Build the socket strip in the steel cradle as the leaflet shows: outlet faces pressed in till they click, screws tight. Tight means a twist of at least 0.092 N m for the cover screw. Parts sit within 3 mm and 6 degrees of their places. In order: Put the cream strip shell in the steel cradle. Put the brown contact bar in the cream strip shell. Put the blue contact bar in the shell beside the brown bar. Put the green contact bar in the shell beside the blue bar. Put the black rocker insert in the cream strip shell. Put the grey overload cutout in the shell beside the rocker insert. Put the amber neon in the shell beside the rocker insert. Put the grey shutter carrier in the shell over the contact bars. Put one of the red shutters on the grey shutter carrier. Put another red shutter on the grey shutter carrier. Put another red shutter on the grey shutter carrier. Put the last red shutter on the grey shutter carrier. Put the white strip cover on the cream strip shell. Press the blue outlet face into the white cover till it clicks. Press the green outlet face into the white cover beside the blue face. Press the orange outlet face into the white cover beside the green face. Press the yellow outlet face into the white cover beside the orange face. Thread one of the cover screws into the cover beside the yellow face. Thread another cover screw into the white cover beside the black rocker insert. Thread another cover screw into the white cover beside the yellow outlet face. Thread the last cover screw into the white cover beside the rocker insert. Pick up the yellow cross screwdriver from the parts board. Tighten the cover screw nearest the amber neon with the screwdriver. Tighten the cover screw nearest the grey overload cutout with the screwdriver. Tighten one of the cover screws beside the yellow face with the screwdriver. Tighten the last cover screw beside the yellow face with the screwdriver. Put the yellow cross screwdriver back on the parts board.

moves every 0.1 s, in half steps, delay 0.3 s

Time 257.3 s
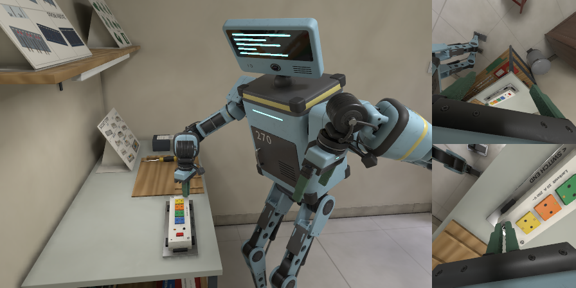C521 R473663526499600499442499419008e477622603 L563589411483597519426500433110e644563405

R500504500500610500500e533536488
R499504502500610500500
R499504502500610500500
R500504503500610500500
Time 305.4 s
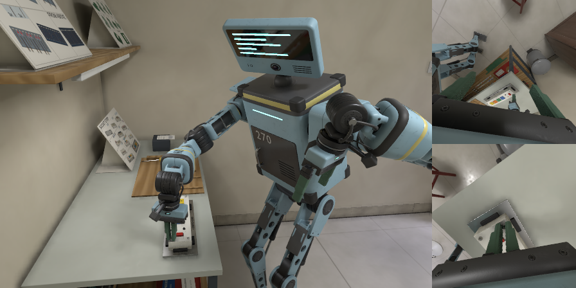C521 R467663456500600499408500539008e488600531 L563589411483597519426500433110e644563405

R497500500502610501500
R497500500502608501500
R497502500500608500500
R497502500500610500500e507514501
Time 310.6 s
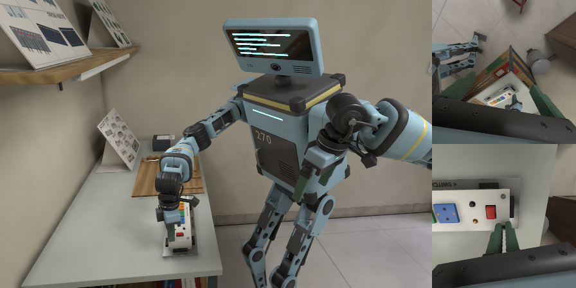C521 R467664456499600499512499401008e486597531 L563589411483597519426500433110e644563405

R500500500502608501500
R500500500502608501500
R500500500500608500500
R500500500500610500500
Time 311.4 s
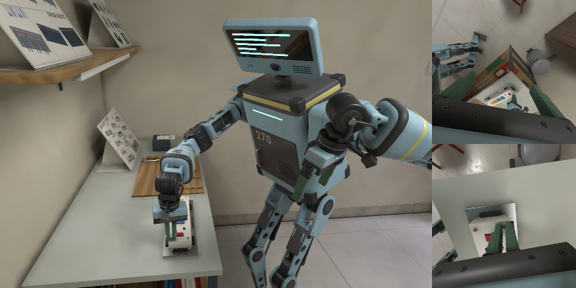C521 R467664456499600499400499498008e487599531 L563589411483597519426500433110e644563405

R500500500501608498500
R497500500501610498500
R497502500500610500500
R499502502502608501500
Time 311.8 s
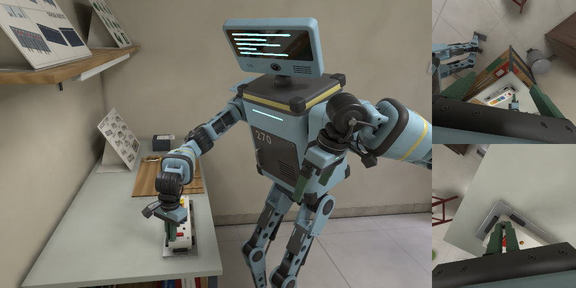C521 R467664456500600499431501573008e488601531 L563589411483597519426500433110e644563405

R499502502502608501500
R499502502502610501500
R499502502501610498500e510512498
R499502502501608498500
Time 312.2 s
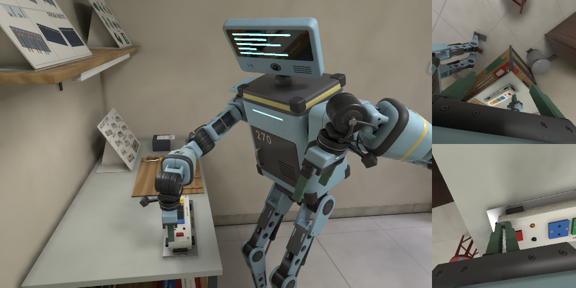C521 R467664456499600499508501600008e489603531 L563589411483597519426500433110e644563405

R499502502502608501500
R499502502502608501500
R499502502501608498500
R499502502501602498500
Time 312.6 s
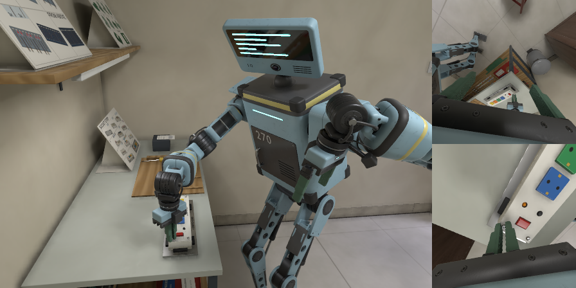C521 R467664456499600499579501561008e490605530 L563589411483597519426500433110e644563405

R499502502502564501500
hold
R499502502500502500500
hold
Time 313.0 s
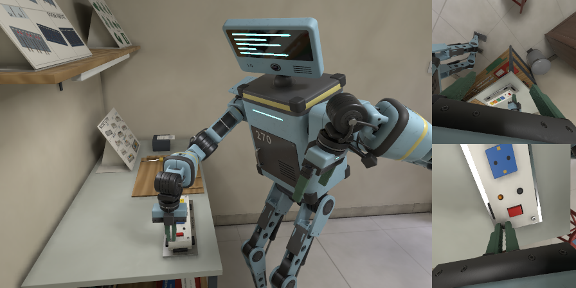C521 R467664456499600499600501497008e492606530 L563589411483597519426500433110e644563405

R499502502500500500510
R499502502500500500506
hold
hold
R501496498
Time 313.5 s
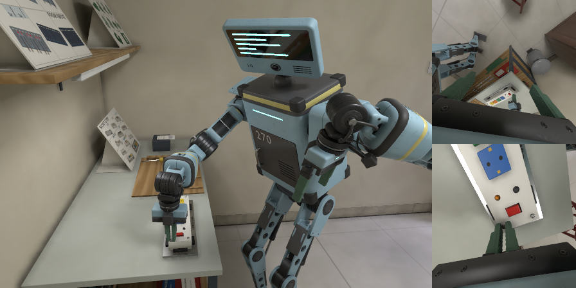C521 R467664456499600499600501495016e492606530 L563589411483597519426500433110e644563405

R501480498
R497462503500498500500
R493456528500492500500
R492462558502484501530
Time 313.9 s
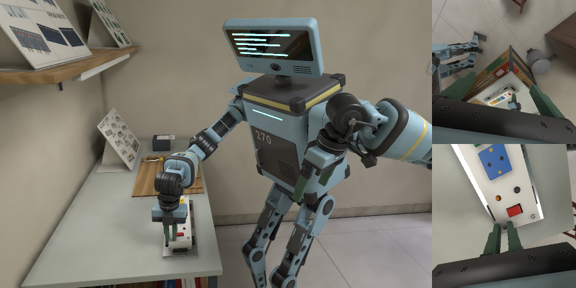C521 R467663456499600499600501495014e491606530 L563589411483597519426500433110e644563405

R489480584500478503500e458548584
R488492601500474503500
R485498608500472503500
R486496607500472503500
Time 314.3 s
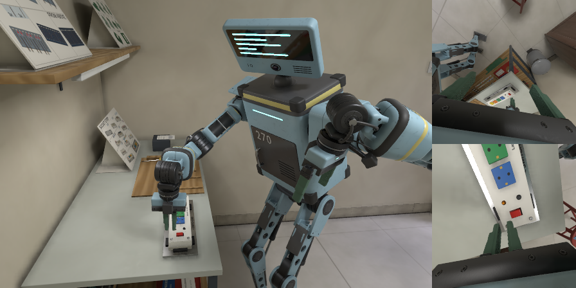C521 R466655464498600499600502504022e483611543 L563589411483597519426500433110e644563405

R488498608503472503500
R488498608503470503500
R486498607503470503500
R486498607503472503500
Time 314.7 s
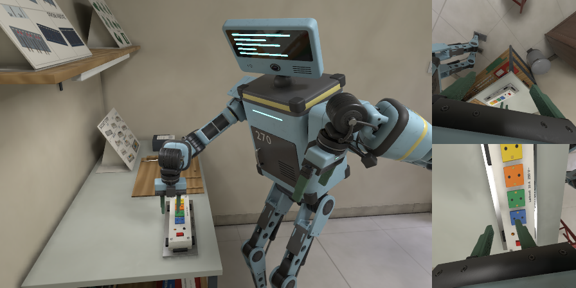C521 R463654487495600498597505524044e476618566 L563589411483597519426500433110e644563405

R486498607503472503500e481476613
R486498607503472503500e484466616
R484496606500472503500
R487498605502472501500
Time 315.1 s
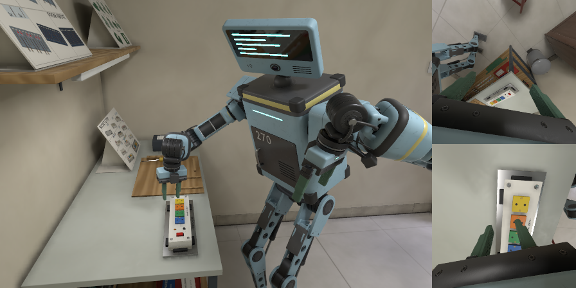C521 R460653511493600498589507545044e472617590 L563589411483597519426500433110e644563405

R487496605503472503500
R487496605503472503500
R486496604505472504500
R486496604503472505500
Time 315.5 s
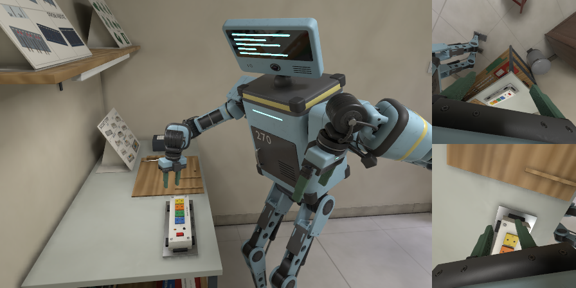C521 R457653535491600498577508563044e473610615 L563589411483597519426500433110e644563405

R487496605502472504500
R484496606503474503500
R486496604505474504500
R486494604505472504500
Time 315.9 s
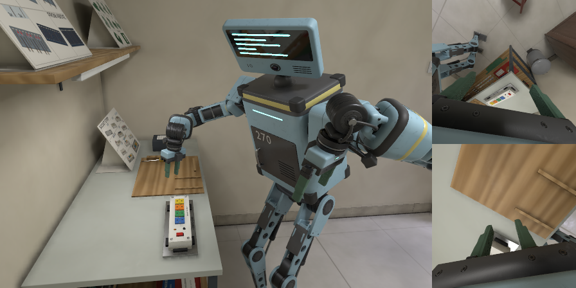C521 R453652558488599497561510579044e480597638 L563589411483597519426500433110e644563405

R486494604503472503500
R486496604503472503500
R487496605505472504500
R487496605505472504500
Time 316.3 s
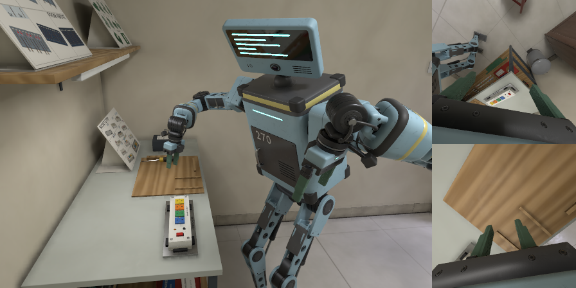C521 R450651582485599498543509590044e491576653 L563589411483597519426500433110e644563405

R486496604505472504500
R486496604505474504500
R486496604505474504500
R487498605505472504500
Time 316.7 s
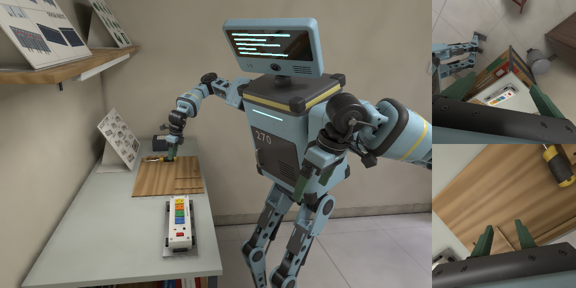C521 R447650605483598497522507597044e501555658 L563589411483597519426500433110e644563405

R488504604504472508500
R492510599504474514500
R500524580504480521500
R506534556501486527500e517502508
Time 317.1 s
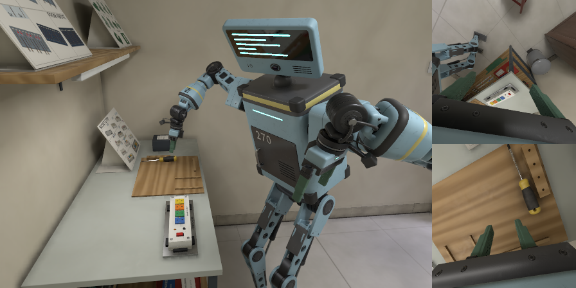C521 R444650629480598497502504600044e507545659 L563589411483597519426500433110e644563405

R509532530501494524500e517512511
R508522509499498517500e512514510
Re508510506
R501502498500500503500
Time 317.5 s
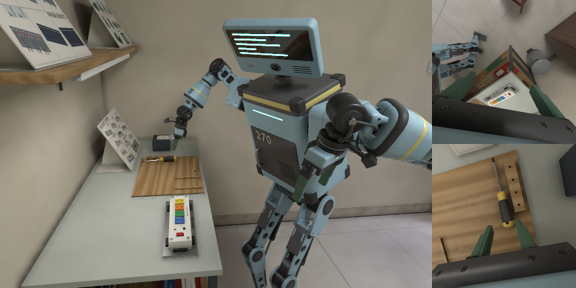C521 R444656645464593495488501599044e511544660 L563589411483597519426500433110e644563405

hold
hold
R498516499
R497532497
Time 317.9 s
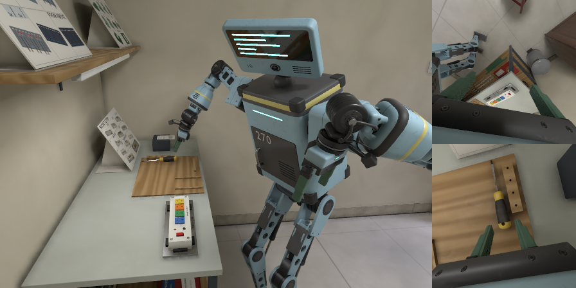C521 R445658645459591494487501599044e513546661 L563589411483597519426500433110e644563405

R493542497
R491544498
R490540497
R488532498
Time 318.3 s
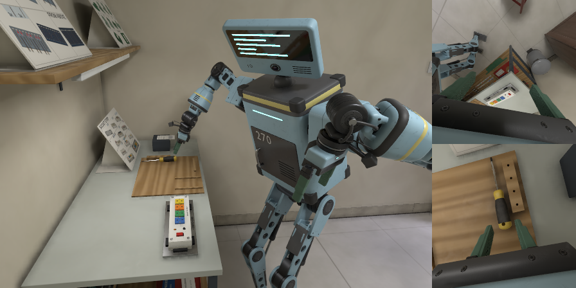C521 R445662644459591494487500599044e511551662 L563589411483597519426500433110e644563405

R488528498
R490524500
R494514501
hold
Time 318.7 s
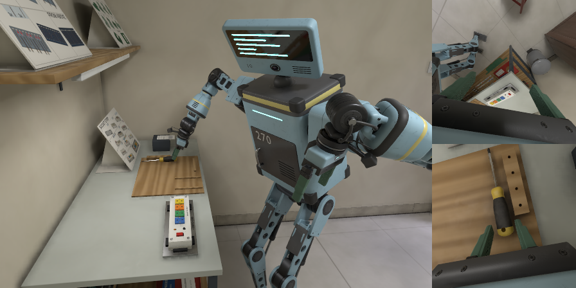C521 R442671643459591494487500599044e507558662 L563589411483597519426500433110e644563405

hold
R500498500500500500460
R500498500498500499460
R500500500498500499460
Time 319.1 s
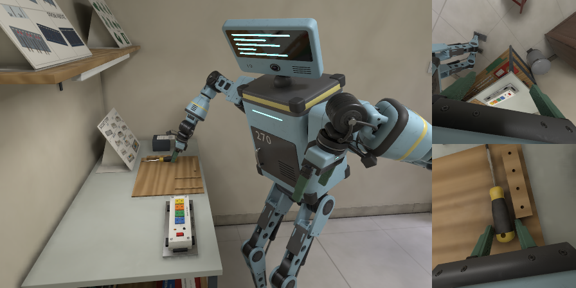C521 R441673643459591494487500599044e506560662 L563589411483597519426500433110e644563405

R499500502500500500490
R500500500502500501490
R500500500500500500490
hold
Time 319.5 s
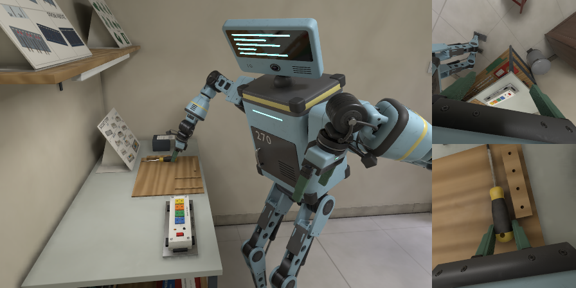C521 R441673643460591494487501599033e506560662 L563589411483597519426500433110e644563405

hold
hold
hold
hold
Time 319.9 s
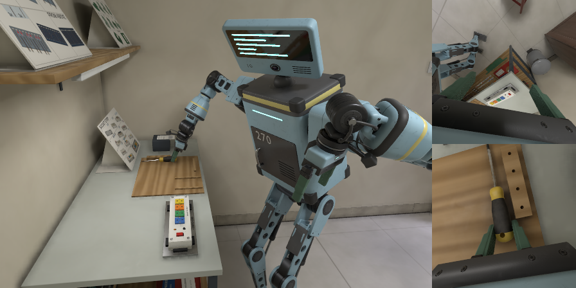C521 R441673643459591494487501599032e506560662 L563589411483597519426500433110e644563405

R501482498
R502460494497502500500
R512440479488510496500
R523430459479516491500
R529442441470522486500
